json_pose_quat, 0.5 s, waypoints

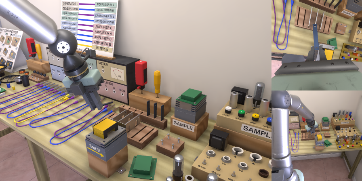R 465 -214 187, 29 -14 -95, 28 -93 22, 15. Camera 22 -727 539, 72 56 -41, 61 -79 -3
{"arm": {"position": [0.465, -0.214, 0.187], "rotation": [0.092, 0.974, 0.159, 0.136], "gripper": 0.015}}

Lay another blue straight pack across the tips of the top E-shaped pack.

{"arm": {"position": [0.389, -0.231, 0.164], "rotation": [0.019, 0.970, 0.034, 0.241], "gripper": 0.000}}
